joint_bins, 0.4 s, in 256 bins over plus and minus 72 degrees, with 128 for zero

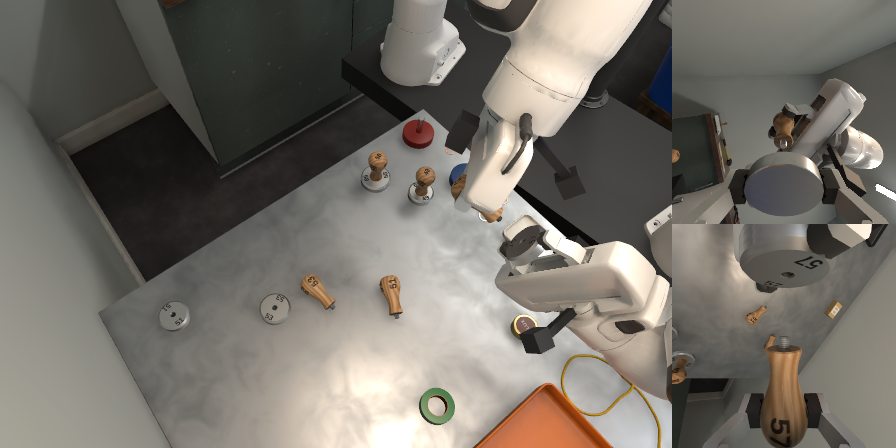R joints 2 -3 45 123 -30 42 -47, 491 48 300, 49 -1 -87, 80 40 45, 33. L joints -4 8 6 152 112 109 110, 471 143 255, 20 -88 44, -9 43 90, 57. Camera 823 163 796, -33 -34 -88, -71 70 0

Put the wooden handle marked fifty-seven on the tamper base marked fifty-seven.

128 128 128 127 128 129 128 0 128 128 128 128 128 128 128 149
